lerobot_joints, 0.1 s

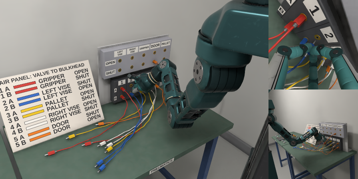R joints 53 28 90 43 -100 36, 516 -380 112, 68 -41 -60, -18 -90 40, 0, tips 0 -11 151, 0 0 146, -11 7 151. Torso joints 701. Base. Camera -2 603 739, 41 -76 -50, -87 -50 5
{"j1.pos": 52.8, "j2.pos": 27.9, "j3.pos": 89.6, "j4.pos": 43.1, "j5.pos": -100.1, "j6.pos": 36.3, "grip.pos": 0, "thumb_x.pos": 0.0, "thumb_y.pos": -11.2, "thumb_z.pos": 150.7, "index_x.pos": -0.4, "index_y.pos": -0.3, "index_z.pos": 145.8, "middle_x.pos": -11.3, "middle_y.pos": 6.5, "middle_z.pos": 150.8, "t1.pos": 700.6, "forward.pos": 0.0, "left.pos": 0.0, "turn_left.pos": 0.0}

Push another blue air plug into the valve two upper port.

{"j1.pos": 52.5, "j2.pos": 28.0, "j3.pos": 89.2, "j4.pos": 42.8, "j5.pos": -99.7, "j6.pos": 36.4, "grip.pos": 6, "thumb_x.pos": 0.0, "thumb_y.pos": 5.8, "thumb_z.pos": 140.7, "index_x.pos": -12.5, "index_y.pos": -7.3, "index_z.pos": 135.8, "middle_x.pos": 9.7, "middle_y.pos": -5.5, "middle_z.pos": 135.8, "t1.pos": 700.6, "forward.pos": 0.0, "left.pos": 0.0, "turn_left.pos": 0.0}
